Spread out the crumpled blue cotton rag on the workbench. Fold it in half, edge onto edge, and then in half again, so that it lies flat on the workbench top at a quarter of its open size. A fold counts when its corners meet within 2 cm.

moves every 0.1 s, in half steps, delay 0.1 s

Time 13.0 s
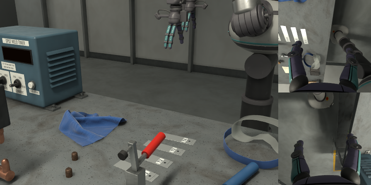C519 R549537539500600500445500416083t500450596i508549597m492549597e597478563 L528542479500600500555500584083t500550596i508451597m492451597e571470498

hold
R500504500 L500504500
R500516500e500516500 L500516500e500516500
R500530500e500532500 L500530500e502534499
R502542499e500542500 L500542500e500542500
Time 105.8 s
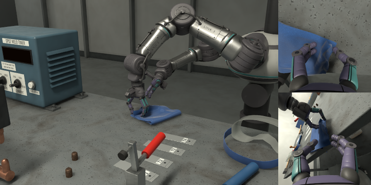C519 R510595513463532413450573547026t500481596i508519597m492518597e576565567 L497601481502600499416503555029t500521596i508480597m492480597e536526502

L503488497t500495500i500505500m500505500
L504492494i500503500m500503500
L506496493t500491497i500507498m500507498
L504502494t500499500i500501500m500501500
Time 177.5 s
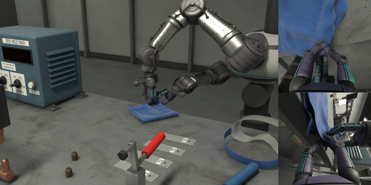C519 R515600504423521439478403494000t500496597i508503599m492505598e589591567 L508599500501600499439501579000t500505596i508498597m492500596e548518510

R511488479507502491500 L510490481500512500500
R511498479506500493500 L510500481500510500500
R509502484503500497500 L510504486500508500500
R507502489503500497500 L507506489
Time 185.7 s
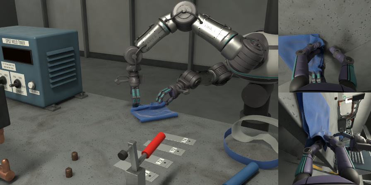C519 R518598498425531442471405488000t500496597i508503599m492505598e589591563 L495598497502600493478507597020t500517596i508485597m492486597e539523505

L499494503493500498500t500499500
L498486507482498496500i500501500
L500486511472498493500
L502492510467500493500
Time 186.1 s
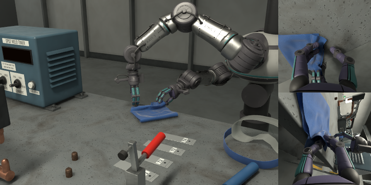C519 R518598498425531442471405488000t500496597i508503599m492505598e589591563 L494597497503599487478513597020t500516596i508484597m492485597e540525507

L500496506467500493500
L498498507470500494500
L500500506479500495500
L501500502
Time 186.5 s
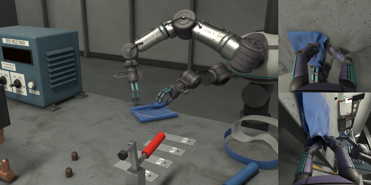C519 R518598498425531442471405488000t500496597i508503599m492505598e589591563 L494595499508593464479537591020t500516596i508485597m492485597e541532514

hold
hold
hold
L504508492
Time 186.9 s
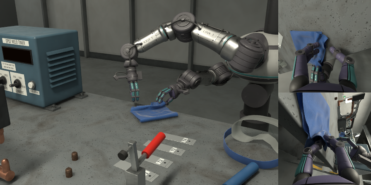C519 R518598498425531442471405488000t500496597i508503599m492505598e589591563 L494595499509591460480541589020t500516596i508485597m492485597e541534515

L504518483
L504518483
L505516485
L505512485
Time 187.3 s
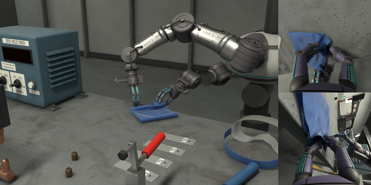C519 R518598498425531442471405488000t500496597i508503599m492505598e589591563 L495599496509591460479541589020t500516596i508485597m492485597e541534514

L503508486
L503504490
L501502497
hold
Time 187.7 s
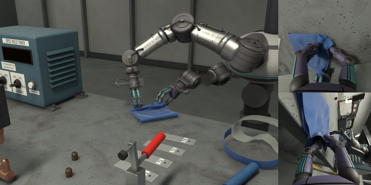C519 R518598498425531442471405488000t500496597i508503599m492505598e589591563 L496600494509591460480541589020t500516596i508485597m492485597e540534514

hold
Lt500499500i500502500m500502500
Lt500496500i500505500m500505500
hold
Lt500496500i500505500m500505500
Lt500496500i500505500m500505500
Lt500496500i500505500m500505500
Lt500496500i500505500m500505500
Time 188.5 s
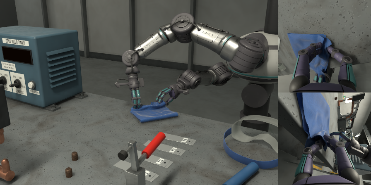C519 R518598498425531442471405488000t500496597i508503599m492505598e589591563 L496600494509591460480541589008t500511596i508491597m492491597e540534514

Lt500496500i500505500m500505500
Lt500496500i500506500m500505500
Lt500495500i500506500m500506500
Lt500495500i500507499m500506499
Lt500494499i500507499m500507499
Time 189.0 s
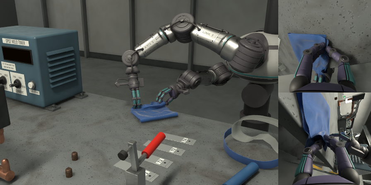C519 R518598498425531442471405488000t500496597i508503599m492505598e589591563 L496600494509591460480541589000t500507597i508496598m492496598e540534514

Lt500495498i500505498m500505498
Lt500489495i500510495m500510495
Lt500484492i500514493m500514493
Lt500482490i500515492m500515492
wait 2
R497488503501498502500 L502488495503496501500
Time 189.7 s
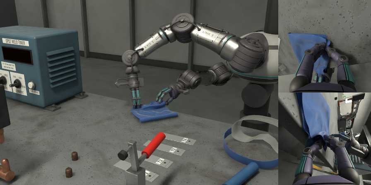C519 R518598498425531442471405488000t500496597i508503599m492505598e589591563 L496600494509591460480541589000t500507597i508497598m492498598e540534514

R496474508500494506500 L504472488507494502500
R498460505504490511500 L508460480511492502500
R499450498506488517500 L512452474515490505500
R506444487510486520500 L516446468517490504500
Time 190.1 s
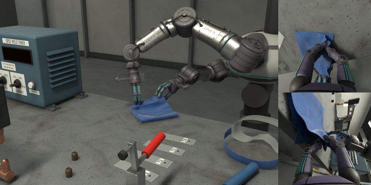C519 R517590499426526438479404484000t500496597i508503599m492505598e586587566 L497592490509594468473533591000t500506597i508499598m492498598e542526511

R511444477512482521500 L518446463517492504500
R514446469512480521500 L518450461515492505500
R517452466512482521500 L516456464515494505500
R520456463515482522500 L519462465515496505500
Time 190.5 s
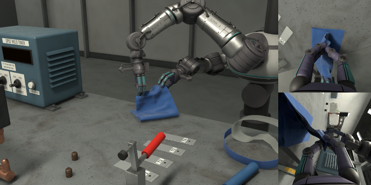C519 R520579493432521430498404473000t500496597i508503599m492505598e581579567 L501582482507598480467521592000t500506597i508499598m492498598e546515504

R520460463515482522500 L519464465515496505500
R520466463514480520500 L519468465515496505500
R520472463514480520500 L519474465515498505500
R520480463512482521500 L519482465513500506500
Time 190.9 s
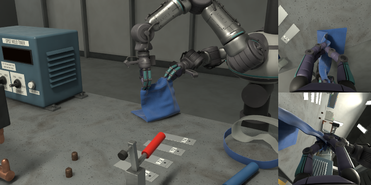C519 R524572486438519424515408465000t500496597i508502599m492505598e578573566 L504576476504599490464510593000t500506597i508499598m492498598e549508498

R521486464511484519500 L518486468512500504500
R516490473508488516500 L514490475510500503500
R510492481506492511500 L510494481507500502500
R507496491 L505496492
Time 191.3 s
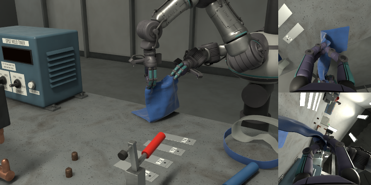C519 R528569478444517419532414460000t500496597i508502598m492505598e576567563 L508573469501600499464501593000t500506597i508499598m492498598e552503489

hold
hold
hold
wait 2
R503504497501498502500 L506506493501496502500
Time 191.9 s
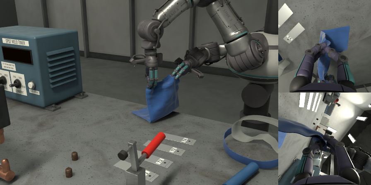C519 R528569478445517419532414460000t500496597i508502598m492505598e576567563 L508573469501600500464500593000t500506597i508499598m492498598e552503489

R507510491501498504500 L510512486503494503500
R512516487504498505500 L514516480505492502500
R514520486504496505500 L517520477505488502500
R516522486504496505500 L519524476505488502500
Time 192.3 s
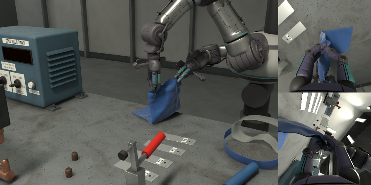C519 R530572476446517418536416459000t500496597i508502598m492505598e576570561 L511576465499600503458497591000t500506597i508499598m492498598e552502486

R516522486505498507500 L521526475506490504500
R517524483505498507500e510532486 L521526475506490504500
R517526483505496507500e513538484 L519526478503492503500
R515526484505496507500e515536484 L518524479503494503500
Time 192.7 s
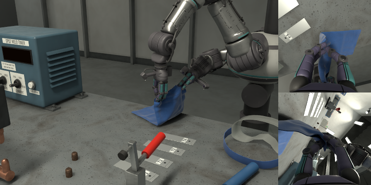C519 R534577472447517417540419457000t500496597i508502598m492505598e578574559 L515581461496600506452493588000t500506597i508499598m492498598e552501481

R515524484505496507500e513532484 L518522479505494502500
R512518487502498506500 L515518482503494501500
R510512492501498504500 L508512488
R505506496 L505506496
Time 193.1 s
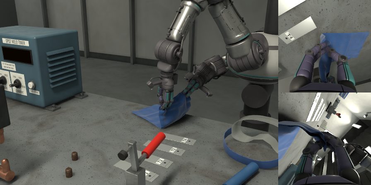C519 R537582469448517416545422456000t500496597i508502598m492505598e581581556 L518586456494599508449490585000t500506597i508499598m492498598e551502474

hold
L500500500502500499500
hold
hold
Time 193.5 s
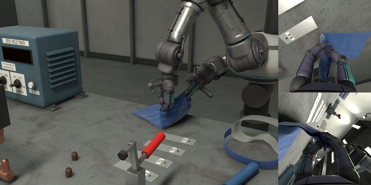C519 R537582469448517416545423456000t500496597i508502598m492505598e581582556 L518587456495599509449490585000t500506597i508499598m492498598e551502474

R495498510496504495500 L496496508497500499500
R491496521493508488500 L491492516493500498500
R485496529490512480500 L485490523490500495500
R481494535486514475500 L483488528489500493500
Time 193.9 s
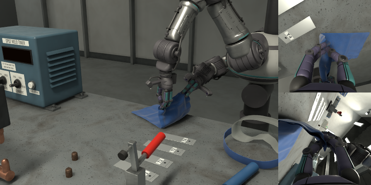C519 R535582473445518418536417457000t500496597i508502598m492505598e582583558 L516585459496600504449494586000t500506597i508499598m492498598e550503479

R479496540484516474500 L480492533489500493500
R476502543486518475500 L478496538491500493500
R476506543486518475500 L475500541492500495500
R474510546486520475500 L473504542490500495500
